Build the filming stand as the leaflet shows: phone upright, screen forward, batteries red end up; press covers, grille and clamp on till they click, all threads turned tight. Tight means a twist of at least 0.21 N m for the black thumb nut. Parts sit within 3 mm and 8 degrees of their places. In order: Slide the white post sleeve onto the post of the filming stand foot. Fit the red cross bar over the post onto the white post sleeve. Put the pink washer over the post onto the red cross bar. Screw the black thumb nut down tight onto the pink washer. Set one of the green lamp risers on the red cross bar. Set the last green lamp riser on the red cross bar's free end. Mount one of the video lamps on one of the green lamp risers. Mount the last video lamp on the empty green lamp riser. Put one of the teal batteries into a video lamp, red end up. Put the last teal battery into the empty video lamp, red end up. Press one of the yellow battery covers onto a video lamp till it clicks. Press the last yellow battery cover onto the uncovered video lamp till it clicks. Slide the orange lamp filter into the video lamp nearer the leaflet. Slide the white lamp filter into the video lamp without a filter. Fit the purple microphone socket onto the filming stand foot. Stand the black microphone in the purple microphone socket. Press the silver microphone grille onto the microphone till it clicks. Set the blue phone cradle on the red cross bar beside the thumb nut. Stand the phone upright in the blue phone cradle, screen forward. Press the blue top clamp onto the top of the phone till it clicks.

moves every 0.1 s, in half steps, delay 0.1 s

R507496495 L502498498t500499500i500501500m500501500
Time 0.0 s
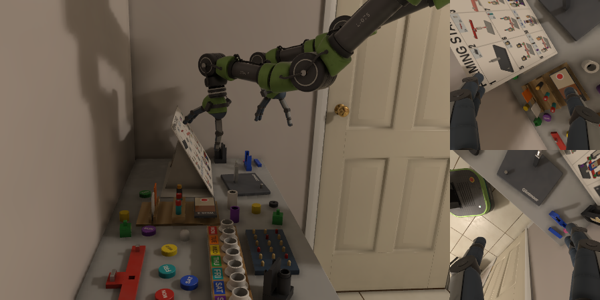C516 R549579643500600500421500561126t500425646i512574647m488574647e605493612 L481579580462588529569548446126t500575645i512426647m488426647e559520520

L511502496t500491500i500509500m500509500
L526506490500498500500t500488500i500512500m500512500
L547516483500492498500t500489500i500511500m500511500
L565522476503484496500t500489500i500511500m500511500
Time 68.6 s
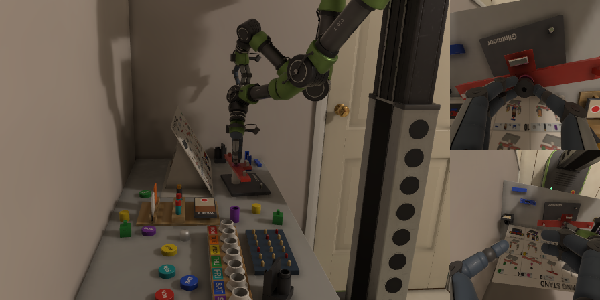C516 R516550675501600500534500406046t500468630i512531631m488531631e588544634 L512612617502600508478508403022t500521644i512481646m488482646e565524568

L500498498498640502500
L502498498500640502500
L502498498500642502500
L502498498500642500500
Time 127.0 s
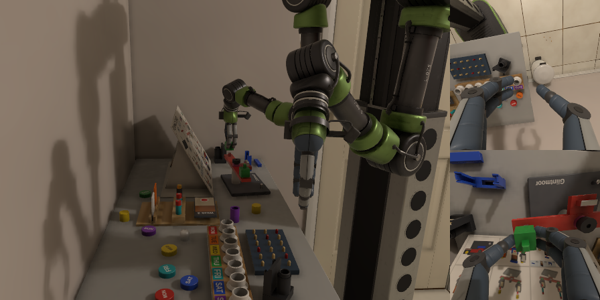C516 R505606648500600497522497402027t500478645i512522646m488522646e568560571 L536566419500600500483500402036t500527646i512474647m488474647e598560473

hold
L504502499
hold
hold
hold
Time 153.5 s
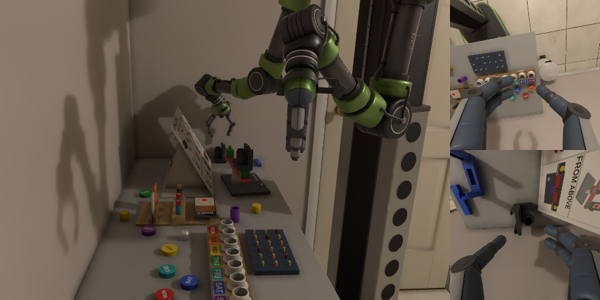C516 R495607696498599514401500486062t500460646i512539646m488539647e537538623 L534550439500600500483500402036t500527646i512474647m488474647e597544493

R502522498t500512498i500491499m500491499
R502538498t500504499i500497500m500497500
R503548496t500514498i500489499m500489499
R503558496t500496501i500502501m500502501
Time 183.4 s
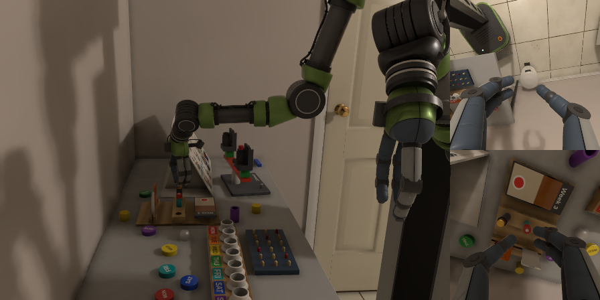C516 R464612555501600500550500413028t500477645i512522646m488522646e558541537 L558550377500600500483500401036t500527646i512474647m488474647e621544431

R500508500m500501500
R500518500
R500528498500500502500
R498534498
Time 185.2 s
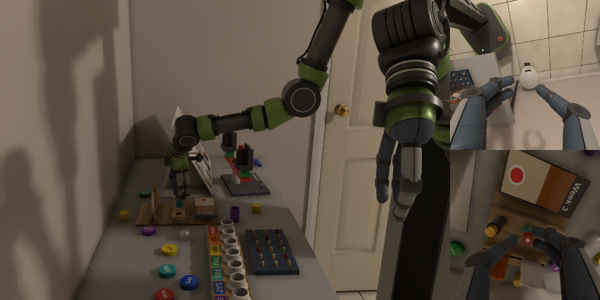C516 R463623554500600500550500413021t500481645i512519646m488519647e554540537 L558550377500600500483500401036t500527646i512474647m488474647e621544431

Rt500505500i500496500m500495500
Rt500505500i500496500m500495500
Rt500505500i500496500m500495500
Rt500500499i500496500m500500499
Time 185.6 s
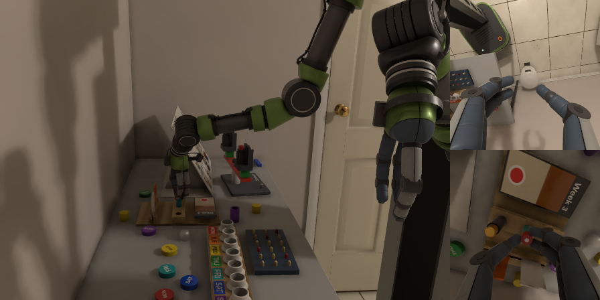C516 R463623554500600500550500413011t500486646i512515646m488514647e554540537 L558550377500600500483500401036t500527646i512474647m488474647e621544431

Rt500506498i500497499m500495498
Rt500512495i500493497m500491496
R502496500t500512495
R502482500i500492497m500491497
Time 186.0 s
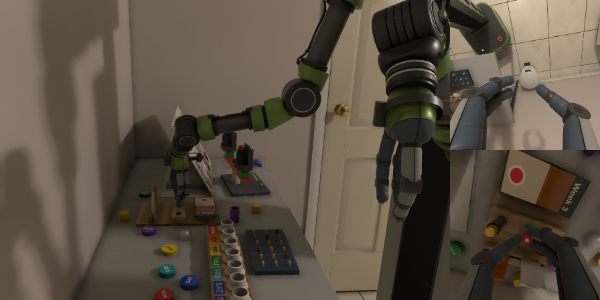C516 R463623554500600500550500413008t500488645i512514647m488513647e554540537 L558550377500600500483500401036t500527646i512474647m488474647e621544431

R502464500m500490497
R502442502i500491497
R505422507
R514404525500504500500t500511495i500488495
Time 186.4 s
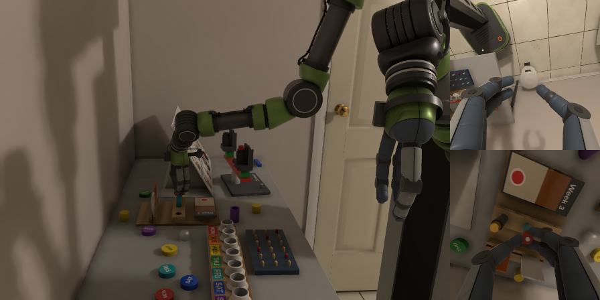C516 R463618554500600500550500413006t500489645i512515647m488510646e556540537 L558550377500600500483500401036t500527646i512474647m488474647e621544431

R523392548500508500500t500512494i500486494m500493497
R533390574498514500500t500514494i500484493m500493497
R540396594498516498500t500513494m500495497
R546404607498518498500i500483493
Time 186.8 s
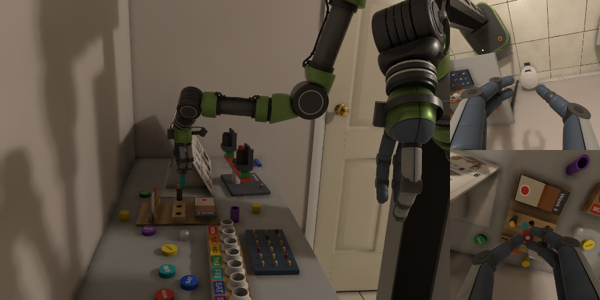C516 R466601562499600500546500411004t500490644i512516647m488507645e561542538 L558550377500600500483500401036t500527646i512474647m488474647e621544431

R550414616500520498500m500495498
R551424622500522500500
R554430626500522498500
R556436631498522498500
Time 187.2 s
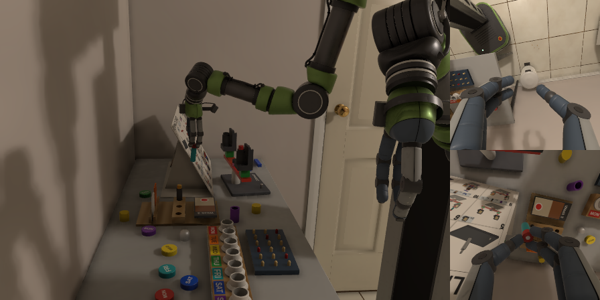C516 R474585581500600499535499406004t500490644i512516647m488507645e563542542 L558550377500600500483500401036t500527646i512474647m488474647e621544431

R555442633498524498500
R557448635498524500500
R557454635500524500500
R559462637500524500500t500512495i500482492
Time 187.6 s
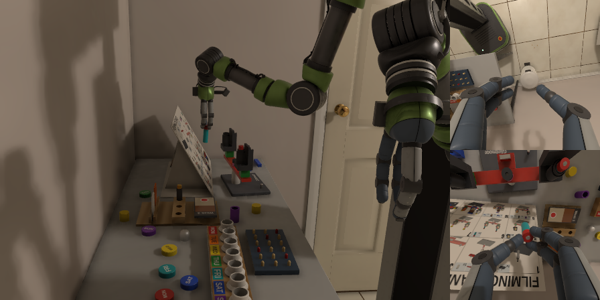C516 R484575605500600497521497402004t500490644i512516647m488507645e561541549 L558550377500600500483500401036t500527646i512474647m488474647e621544431

R559470637500524500500
R557480635500524500500
R554490626500522498500
R547504609500520498500
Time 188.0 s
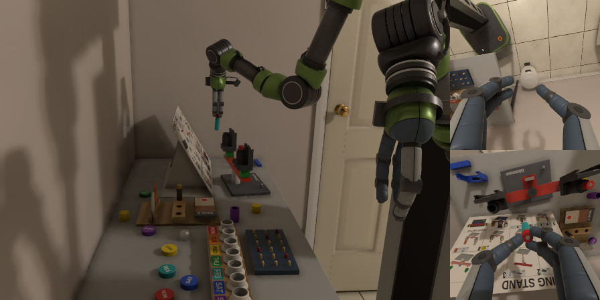C516 R494569629500600496507496400004t500490644i512515647m488507645e557538559 L558550377500600500483500401036t500527646i512474647m488474647e621544431

R540518588500516500500
R529530557500510500500m500496499
R517532533500506500500
R510522514t500510496i500484492m500498499
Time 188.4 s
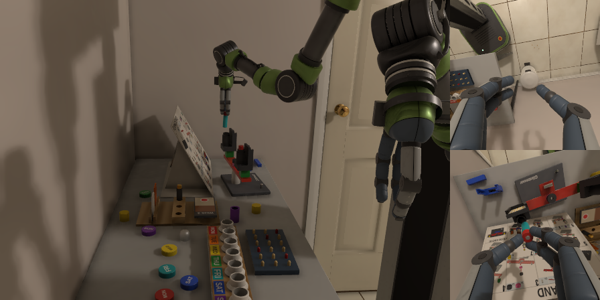C516 R501572646500600495496495400004t500490644i512515647m488507645e556535567 L558550377500600500483500401036t500527646i512474647m488474647e621544431

R505510505t500508497i500485493m500500499
hold
hold
Rm500499500
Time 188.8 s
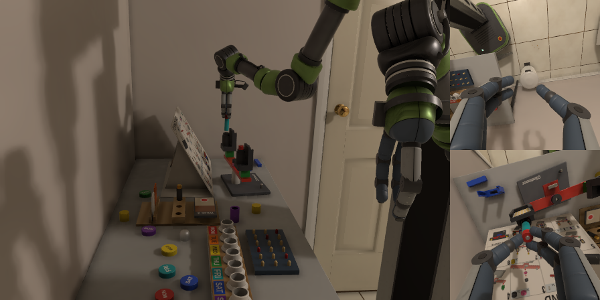C516 R502575648500600495495495400005t500489644i512516646m488508645e556535568 L558550377500600500483500401036t500527646i512474647m488474647e621544431

hold
hold
R502496498
R503496496
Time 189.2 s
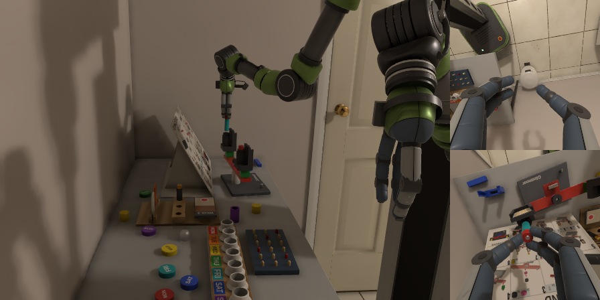C516 R502575648500600495495495400005t500489645i512515646m488508645e556535568 L558550377500600500483500401036t500527646i512474647m488474647e621544431

hold
hold
hold
Rt500508497m500500501
R504500499501500504500
